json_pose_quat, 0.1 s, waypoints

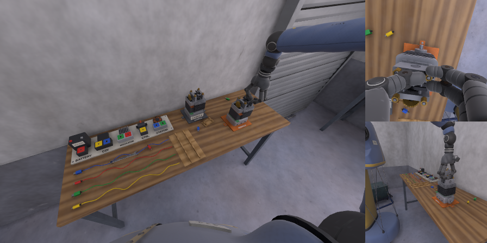R 813 -511 207, 0 0 -100, -90 -44 0, 0, tips 0 -12 157, 15 8 159, -15 11 160. Base. Head -4 47. Camera 136 -13 781, 67 -4 -74, -6 -100 0
{"arm": {"position": [0.813, -0.511, 0.207], "rotation": [0.002, 0.849, -0.529, 0.000], "gripper": 0.000, "thumb": [0.000, -0.012, 0.157], "index": [0.015, 0.008, 0.159], "middle": [-0.015, 0.011, 0.160]}, "base": [0.000, 0.000, 0.000], "head": [-0.063, 0.829]}

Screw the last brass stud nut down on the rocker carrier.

{"arm": {"position": [0.814, -0.513, 0.207], "rotation": [0.002, 0.717, -0.697, -0.001], "thumb": [0.000, -0.010, 0.156], "index": [0.015, 0.007, 0.158], "middle": [-0.015, 0.008, 0.158]}, "head": [-0.060, 0.828]}
